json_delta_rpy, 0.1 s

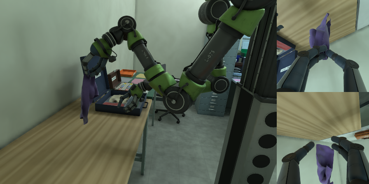R 499 -75 982, 48 62 -62, -79 61 0, 44, tips 0 -31 146, 12 30 147, -12 30 147. L 600 89 1198, 46 -7 -89, 54 82 21, 0, tips 0 17 143, 12 1 144, -12 2 144. Base. Camera 291 768 1356, 14 -94 -31, -99 -16 5

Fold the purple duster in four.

{}
